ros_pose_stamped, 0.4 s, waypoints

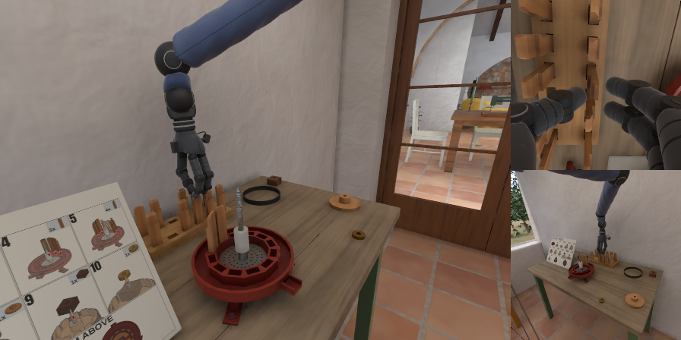R 816 -452 144, -5 2 -100, -92 38 6, 20, tips 0 -22 176, 15 20 178, -15 21 178. Base. Camera 427 132 418, 30 -90 -31, -95 -30 -5
pose: {position: {x: 0.8164, y: -0.4523, z: 0.1438}, orientation: {x: 0.555, y: -0.831, z: -0.024, w: 0.016}}
gripper: {position: 0.0199}
thumb: {thumb_x: 0.0000, thumb_y: -0.0221, thumb_z: 0.1765}
index: {index_x: 0.0152, index_y: 0.0201, index_z: 0.1779}
middle: {middle_x: -0.0152, middle_y: 0.0205, middle_z: 0.1780}
base: {forward: 0.0000, left: 0.0000, turn_left: 0.000}

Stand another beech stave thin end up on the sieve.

pose: {position: {x: 0.8166, y: -0.4529, z: 0.1173}, orientation: {x: 0.555, y: -0.831, z: -0.024, w: 0.016}}
gripper: {position: 0.0049}
thumb: {thumb_x: 0.0000, thumb_y: -0.0142, thumb_z: 0.1765}
index: {index_x: 0.0152, index_y: 0.0121, index_z: 0.1781}
middle: {middle_x: -0.0152, middle_y: 0.0125, middle_z: 0.1782}
